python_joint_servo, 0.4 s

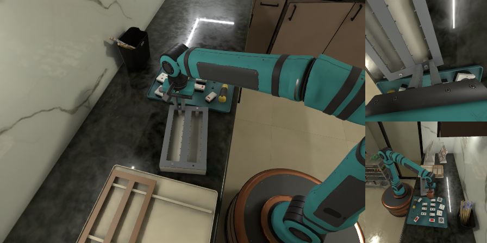R joints 35 4 104 0 72 65, 573 -355 63, 0 0 -100, 99 -17 0, 18. Base. Camera 513 157 692, 6 -57 -82, -100 -6 -3
arm.servo_j([0.607, 0.068, 1.817, 0.000, 1.257, 1.132])
arm.gripper.move(0.018)
base.move(0.000, 0.000, 0.000)

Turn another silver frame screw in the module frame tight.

arm.servo_j([0.607, 0.068, 1.817, 0.000, 1.257, 0.071])
